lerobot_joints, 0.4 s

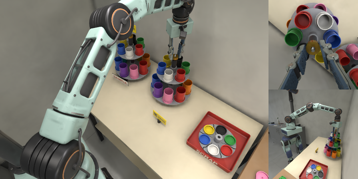R joints -33 59 -31 51 27 76 118, 653 227 289, 0 0 -100, -94 34 0, 31. Torso joints 445. Base. Camera 114 -249 905, 33 53 -78, 81 -58 -6
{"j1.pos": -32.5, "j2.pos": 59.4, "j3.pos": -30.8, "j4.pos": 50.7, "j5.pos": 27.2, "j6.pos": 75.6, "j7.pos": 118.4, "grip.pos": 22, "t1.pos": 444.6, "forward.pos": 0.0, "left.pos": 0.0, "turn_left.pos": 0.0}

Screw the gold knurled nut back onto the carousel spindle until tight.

{"j1.pos": -33.8, "j2.pos": 60.3, "j3.pos": -34.6, "j4.pos": 50.5, "j5.pos": 30.4, "j6.pos": 76.4, "j7.pos": 142.1, "grip.pos": 32, "t1.pos": 444.7, "forward.pos": -0.2, "left.pos": -0.2, "turn_left.pos": 0.0}
